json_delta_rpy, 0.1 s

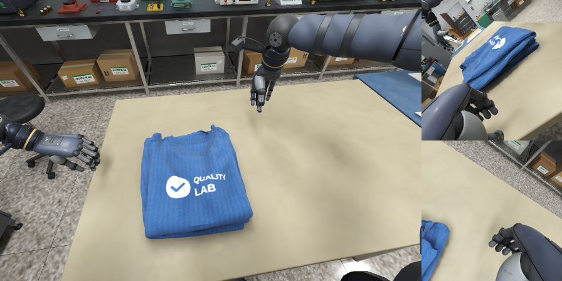R 592 -218 170, -39 7 -92, 91 -14 -40, 61, tips 15 9 124, 21 85 125, 4 85 125, -13 86 122, -28 88 109. L 486 332 65, 0 -18 -98, -1 98 -18, 26, tips 15 -26 124, 21 -67 126, 4 -68 125, -12 -68 121, -28 -70 109. Base. Head -7 49. Camera 128 -9 546, 66 -8 -75, -12 -99 0

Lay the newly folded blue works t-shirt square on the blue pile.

{"right": {"position": {"x": -4.6, "y": -5.9, "z": 0.3}, "rotation": {"roll": -0.3, "pitch": -0.7, "yaw": 0.4}, "grip": 0.69, "thumb": {"thumb_x": 0.0, "thumb_y": -1.4, "thumb_z": 0.0}, "index": {"index_x": 0.0, "index_y": 0.9, "index_z": 0.0}, "middle": {"middle_x": 0.0, "middle_y": 1.5, "middle_z": 0.0}, "ring": {"ring_x": 0.0, "ring_y": 1.5, "ring_z": 0.0}}}
